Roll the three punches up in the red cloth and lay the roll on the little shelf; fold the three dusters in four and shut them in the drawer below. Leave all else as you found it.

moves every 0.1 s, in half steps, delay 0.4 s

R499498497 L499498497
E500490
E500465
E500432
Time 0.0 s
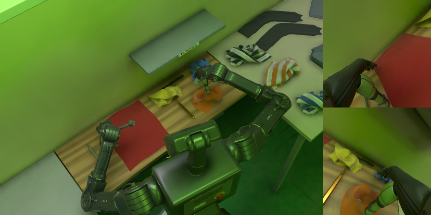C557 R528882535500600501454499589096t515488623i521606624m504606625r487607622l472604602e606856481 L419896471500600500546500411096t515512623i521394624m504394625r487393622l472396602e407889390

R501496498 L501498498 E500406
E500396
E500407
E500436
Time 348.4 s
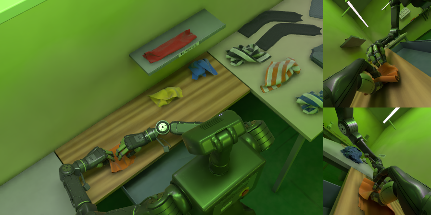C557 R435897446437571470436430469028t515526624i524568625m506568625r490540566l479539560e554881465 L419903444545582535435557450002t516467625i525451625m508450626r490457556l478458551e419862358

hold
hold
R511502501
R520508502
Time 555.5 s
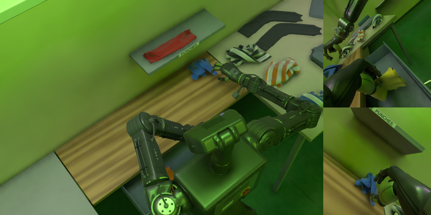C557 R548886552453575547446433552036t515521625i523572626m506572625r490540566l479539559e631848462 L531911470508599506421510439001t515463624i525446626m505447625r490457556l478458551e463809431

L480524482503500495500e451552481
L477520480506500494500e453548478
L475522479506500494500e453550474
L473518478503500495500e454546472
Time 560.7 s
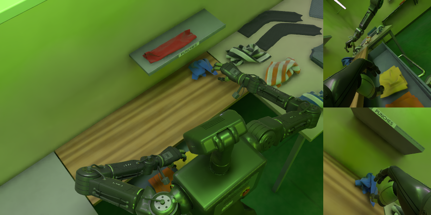C557 R548886552453575547447433552036t515521625i523572626m506572625r490540566l479539559e631848462 L496912443524595518425531442035t515478624i524428626m506428625r490460566l479461560e413831388

R489496491500510500500 L479440500492494486500
R484494488502516501500 L472416500488490480500i500498500
R481492489502518501500 L468410500488488477500
R479492488502520501500 L465428501489484475500
R478492490502520501500 L467454502491480475500
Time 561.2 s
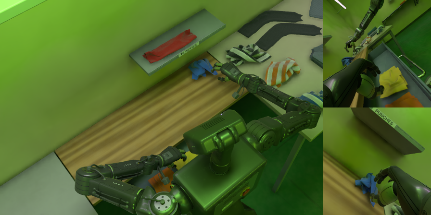C557 R547886552454575547448434553036t515521625i523572626m506572625r490540566l479539559e631850461 L495908443527595517427532440037t515479624i524427626m506427625r490460566l479461560e411827385

R477496492503520499500 L469472501493474475500
R477496492503520499500 L471480502495472476500
R477496492502520501500 L471482502497472477500
R477496492502520501500 L469482501498470478500
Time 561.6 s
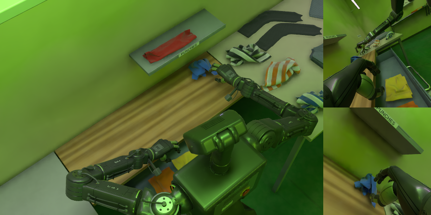C557 R544885550460574554456433560036t515521625i523572626m506572625r490540566l479539559e627861456 L489892444541590513439538430040t515481624i524426626m506426625r490460566l479461560e407820375

R476496493502518501500 L469482501498470478500
R478496494500518500500 L470484499497470477500
R478496494500520500500 L472486500498470476500
R477498496502520501500 L471486502499470477500
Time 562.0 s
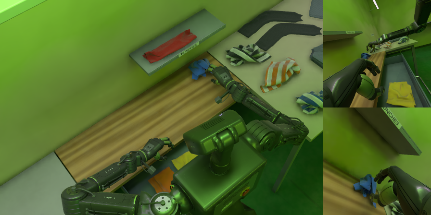C557 R539885549468573560466432565036t515521625i523572626m506572625r490540566l479539559e618873452 L483887445553583520462544418040t515481624i524426626m506426625r490460566l479461560e405828362

R477498496503520499500 L471488502498470478500
R479498497503520499500 L473488503497470477500
R479498497502520501500 L476488502497472477500
R478500499502520501500 L474490501498472478500
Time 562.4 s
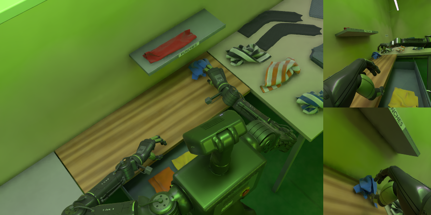C557 R535885548477573564475432569036t515521625i523572626m506572625r490540566l479539559e606882449 L477884446560573531489546412040t515481624i524426626m506426625r490460566l479461560e407838349

R476500498503520499500 L475490504498470478500
R476500498504520500500 L475492504497470477500e531546462
R475500500504520500500 L476492505499470477500e531544469
R474504501503520499500 L476492505499470477500e535544471
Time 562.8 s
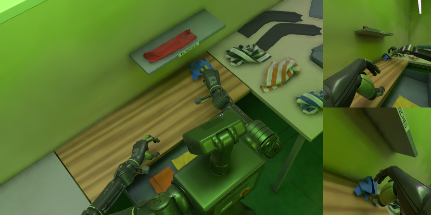C557 R530885548487572568486431571036t515521625i523572626m506572625r490540566l479539559e592889446 L471881447564564543515543411040t515481624i524426626m506426625r490460566l479461560e412847338

R474504501503518499500e444504501 L478492506497470477500
R475504504504518500500e459498511 L478494506497470477500
R475506507504520500500e467494523 L481496505498470478500
R476508510503520499500e467490530 L481496505498470478500
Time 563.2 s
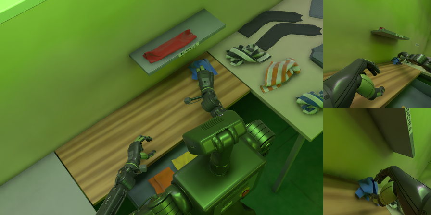C557 R525885549497570571497429570036t515521625i523572626m506572625r490540566l479539559e577893444 L465880449563554556542537417040t515481624i524426626m506426625r490460566l479461560e419856331

R477508512503520499500e468488532 L480496507497470477500
R477508517503518499500e468486537 L482496508497470477500
R478512522504518500500e468482541 L483498509497470477500
R482516529504518500500e467476543 L483498509498472478500
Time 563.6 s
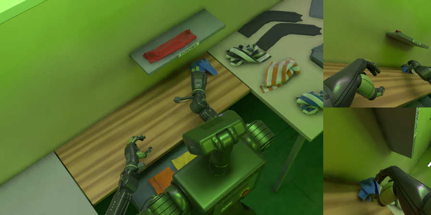C557 R520887550507569572507427568036t515521625i523572626m506572625r490540566l479539559e569892448 L460879450557546568564527428040t515481624i524426626m506426625r490460566l479461560e427865328

R484518532503516499500e468472544 L484498507497474480500
R487518532503514499500e469472542 L487498507497478485500
R490516526503512499500e469478531 L493498505498482487500
R493512521503508499500 L496498503499486490500
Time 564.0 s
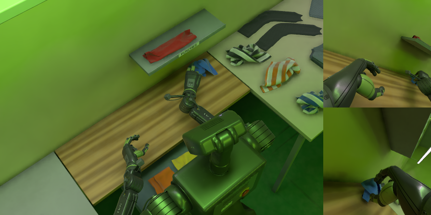C557 R515890554518567572516425565036t515521625i523572626m506572625r490540566l479539559e562888456 L455878453548538579582512444040t515481624i524426626m506426625r490460566l479461560e435874329

R497506510 L497498501
hold
R501498498500500500500
hold
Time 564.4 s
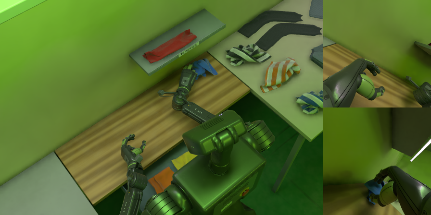C557 R513894561526565572522424561036t515521625i523572626m506572625r490540566l479539559e555883463 L452878455540534585590502457040t515481624i524426626m506426625r490460566l479461560e440879331

hold
hold
hold
R503498499 L503498499
L504498500
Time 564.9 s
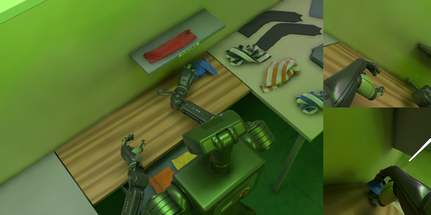C557 R512894562527564572522424561036t515521625i523572626m506572625r490540566l479539559e555883463 L451878455539534586591500459040t515481624i524426626m506426625r490460566l479461560e441879331

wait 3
R503500506503500499500t500496500i500504500m500504500
R507504513
R508504518505500498500
R508504523508500498500
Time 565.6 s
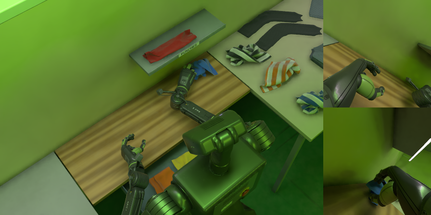C557 R513894562527565572522424561036t515521625i523572626m506572625r490540566l479539559e555883463 L452878455539534586591500459040t515481624i524426626m506426625r490460566l479461560e441880331

R508504523508500498500
R510504524508500498500
R510502524508500498500
R510502524505500498500
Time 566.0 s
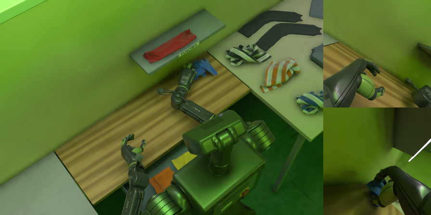C557 R514895565527562574521421558044t515518625i523576626m507576625r490540566l479539559e554881466 L452878455539534586591500459040t515481624i524426626m506426625r490460566l479461560e441880331

R510500524
R512498523
R512496523
R512492520
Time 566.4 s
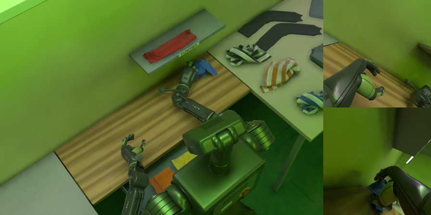C557 R516896571529557577520418553044t515517625i523576626m507576625r490540566l479539559e553879469 L452878455539534586591500459040t515481624i524426626m506426625r490460566l479461560e441880331

R509484517
R508476511501500498500
R503472506
R503476504
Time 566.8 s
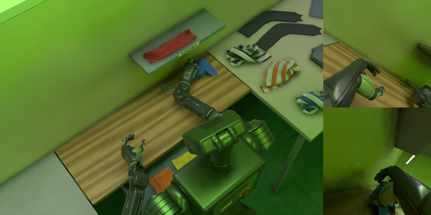C557 R518896576529557577520418553044t515517625i523576626m507576625r490540566l479539559e553876471 L452878455539534586591500459040t515481624i524426626m506426625r490460566l479461560e441880331

R502480501
R503486499
R501492498
hold
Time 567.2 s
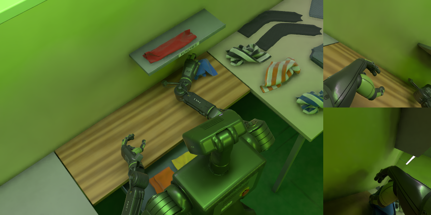C557 R519892579529556577519417553044t515517625i523576626m507576625r490540566l479539559e553875473 L452878455539534586591500459040t515481624i524426626m506426625r490460566l479461560e441880331

hold
hold
hold
hold
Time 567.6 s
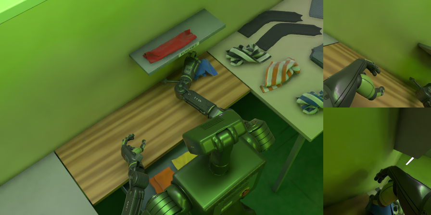C557 R519890579529556577519417553044t515517625i523576626m507576625r490540566l479539559e554875473 L452878455539534586591500459040t515481624i524426626m506426625r490460566l479461560e441880331

R495494481499498502500t500497500i500503500m500503500
R488490464496494503500
R486488451495492502500
R488488447495492502500
R501492453495490504500
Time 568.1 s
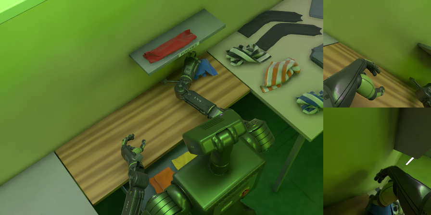C557 R518890578529557577519418553045t515517625i523577626m507577625r490540566l479539559e554876472 L452878455539534586591500459040t515481624i524426626m506426625r490460566l479461560e441880331

R515496460494488506500
R528498467495486509500
R531498469496484511500
R536498470496482511500
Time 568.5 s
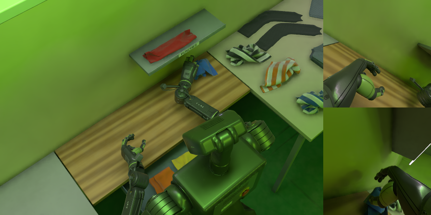C557 R516888567522560577517420558049t515515625i523579626m507579625r490540566l479539559e560882466 L452878455539534586591500459040t515481624i524426626m506426625r490460566l479461560e441880331

R536500470496482511500e576506479
R535500471498482512500
R533500475498482512500
R531500478495482513500
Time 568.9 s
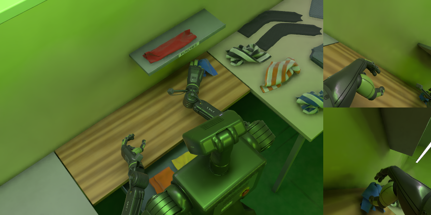C557 R521888560508564576516423562050t515515625i523579626m507579625r490540566l479539559e574886460 L452878455539534586591500459040t515481624i524426626m506426625r490460566l479461560e441880331

R529500484495482513500
R533504491496482511500
R537508496496484511500
R540510502495484513500
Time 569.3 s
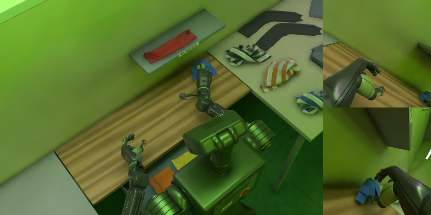C557 R527889555492566575514427567050t515515625i523579626m507579625r490540566l479539559e589886456 L452878455539534586591500459040t515481624i524426626m506426625r490460566l479461560e441880331

R542512507495482513500
R546516512495482513500
R547518515495484513500e549472498
R542520519496484511500
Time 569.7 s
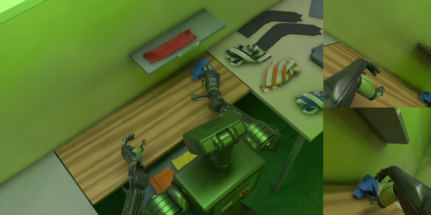C557 R534890554477567570511430571050t515515625i523579626m507579625r490540566l479539559e602882453 L452878455539534586591500459040t515481624i524426626m506426625r490460566l479461560e441880331

R537520523496484511500
R530520528496488511500
R522520531497490510500
R514516528498492508500
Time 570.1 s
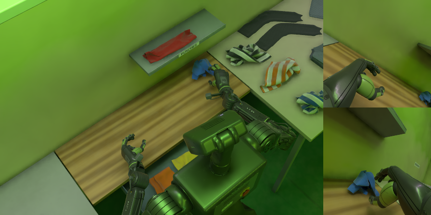C557 R543894557462567564508433574050t515515625i523579626m507579625r490540566l479539559e612877453 L452878455539534586591500459040t515481624i524426626m506426625r490460566l479461560e441880331

R509512521499494506500
R505504512
hold
hold
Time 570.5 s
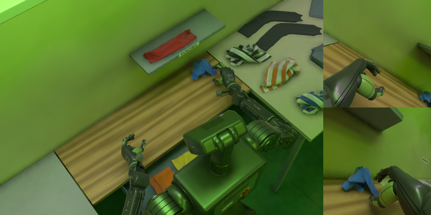C557 R548899564452565559507436577050t515515625i523579626m507579625r490540566l479539559e612876454 L452878455539534586591501459040t515481624i524426626m506426625r490460566l479461560e441880331

R499498497
hold
hold
hold
R497498496
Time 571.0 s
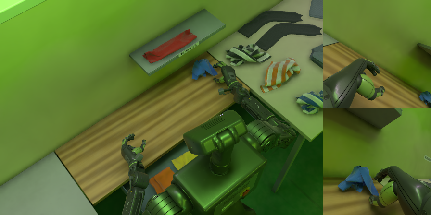C557 R549900565450564558507436577050t515515625i523579626m507579625r490540566l479539559e611877454 L452878455539534586591501459040t515481624i524426626m506426625r490460566l479461560e441880331

hold
R498498499
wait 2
R496498503
R493498505
R489498508
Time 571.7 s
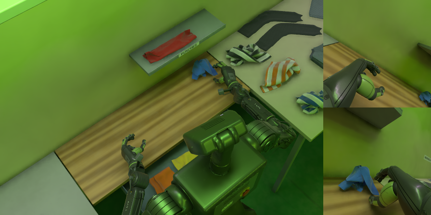C557 R548900565450564558507436577050t515515625i523579626m507579625r490540566l479539559e611877454 L452878455539534586591501459040t515481624i524426626m506426625r490460566l479461560e441880331

R487498511
R488498514
R488500514
R488498514
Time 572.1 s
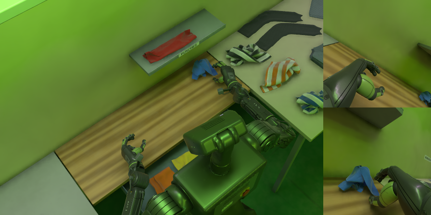C557 R547900566450565558507436577050t515515625i523579626m507579625r490540566l479539559e609877456 L452878455539534586591501459040t515481624i524426626m506426625r490460566l479461560e441880331

R487498515
R487496515
R487496515
R490498513
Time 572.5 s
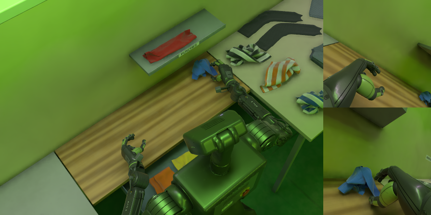C557 R545900569450565558507436577049t515515625i523579626m507579625r490540566l479539559e606877459 L452878455539534586591501459040t515481624i524426626m506426625r490460566l479461560e441880331

R496498511
R505498512
R511496513
R514496512
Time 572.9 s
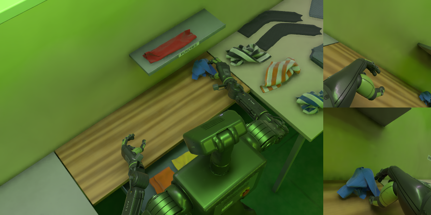C557 R542900573450564558507436577050t515515625i523579626m507579625r490540566l479539559e603877462 L452878455539534586591500459040t515481624i524426626m506426625r490460566l479461560e441880331

R511496509
R509496505
R508496502
hold
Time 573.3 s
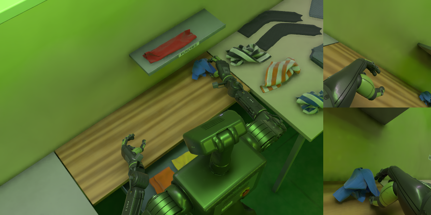C557 R543900576450565558507436577050t515515625i523579626m507579625r490540566l479539559e602876464 L452878455539534586591500459040t515481624i524426626m506426625r490460566l479461560e441880331

hold
hold
R502500497498508503500t500506500i500494500m500495500
R505502496496518507500
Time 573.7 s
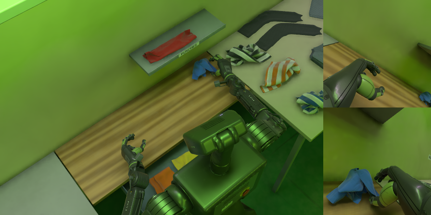C557 R545900578450564558507436577050t515515625i523579626m507579625r490540566l479539559e602876464 L452878455539534586591500459040t515481624i524426626m506426625r490460566l479461560e441880331

R504502493497522510500t500506500i500494500m500495500e482520483
R504502493498522508500t500505500i500493500m500495500e479520484
R502502492498522508500t500505500i500493500m500495500
R502502492497522510500t500505500i500493500m500495500
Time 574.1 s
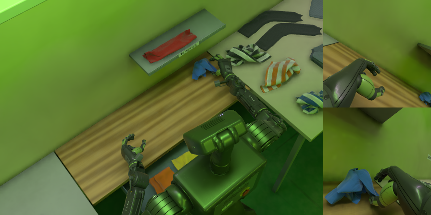C557 R546900577451564559511437577044t515517625i523576626m507577625r490540566l479539559e601878463 L452878455539534586591500459040t515481624i524426626m506426625r490460566l479461560e441880331

R502502492497522510500t500505500i500493500m500495500
R501502494498520508500t500505500i500493500m500495500
R498500495499512506500t500506500i500493500m500495500
R498498495t500506500i500493500m500495500
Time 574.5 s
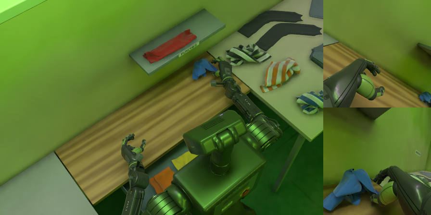C557 R547901577457563565528440575030t515524625i523567626m506570625r490540566l479539559e596882459 L452878455539534586591501459040t515481624i524426626m506426625r490460566l479461560e441880331

R498500495t500506500i500493499m500495500
Rt500506500i500492499m500495500
R499502497t500506500i500493500m500495500
R498500495t500506499i500494499m500494499
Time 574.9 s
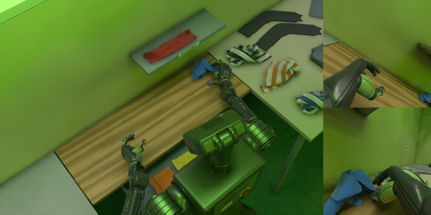C557 R547902576461562569539444573016t515530625i523559626m506564625r490540566l479539559e591885456 L452878455539534586591500459040t515481624i524426626m506426625r490460566l479461560e441880331

R498500495t500506500i500495499m500494500
R498500495t500506500m500495500
R498502495t500508499m500495500
Rt501508499m500494500
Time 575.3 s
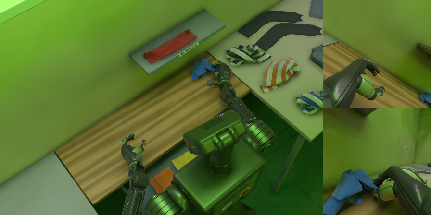C557 R547903575461562569539444573002t515537625i524551626m506558626r490540566l479539559e591886456 L452878455539534586591500459040t515481624i524426626m506426625r490460566l479461560e441880331

R499500497t501504499
Rt501510497i498496499m499496498
Rt502517495i497493498m499494496r500500497l500500498
Rt502521493i497491497m499492495l501500497
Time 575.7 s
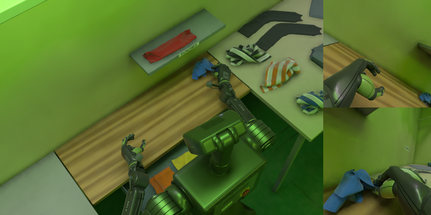C557 R547904574461562569539444573000t514539626i525550626m507552626r490540566l479539559e590886455 L452878455539534586591500459040t515481624i524426626m506426625r490460566l479461560e441880331

Rr500500497
Rr500500497l501501497
Rr500500497
Rt502520493r500500497l500500498
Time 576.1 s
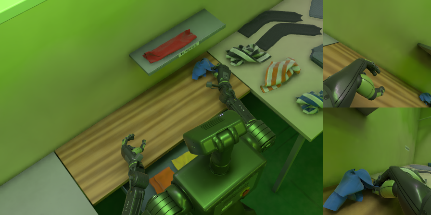C557 R547904574461561569539444573000t514540626i524549625m507551626r490540564l479539558e590886455 L452878455539534586591500459040t515481624i524426626m506426625r490460566l479461560e441880331

Rr500500497l500500498
Rl500500498
R501490498499496497500r500501498l500501498
R503480495499490497500r500501498
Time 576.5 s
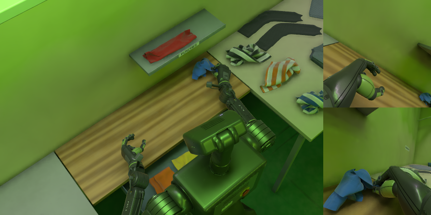C557 R547904574461561569539444573000t514540626i525548625m507551626r490540560l479540555e590886455 L452878455539534586591500459040t515481624i524426626m506426625r490460566l479461560e441880331

R505470491498482495500l500501499
R504460489498476492500r499501499l500501499
R503454486498474492500
R501454482497472494500r500501499
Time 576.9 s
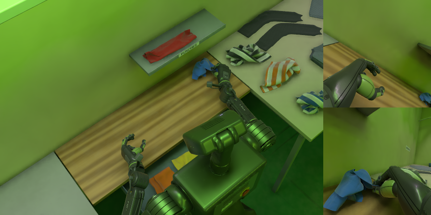C557 R547902574460562567536443574000t514540626i525548625m507551626r490541558l479540552e594885456 L452878455539534586591500459040t515481624i524426626m506426625r490460566l479461560e441880331

R498454478497474494500r500502499
R497450477496478491500
R492448473494484490500
R489446466494492490500e548420525
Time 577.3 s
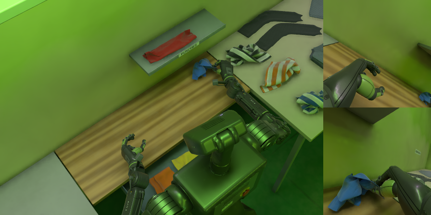C557 R547894571452566558519443580000t514540626i525548625m507552626r490542556l478541551e610873461 L452878455539534586591501459040t515481624i524426626m506426625r490460566l479461560e441880331

R483444456492496489500e538424522
R479442452492498489500e530428519
R473442446492496489500
R471444442492496489500
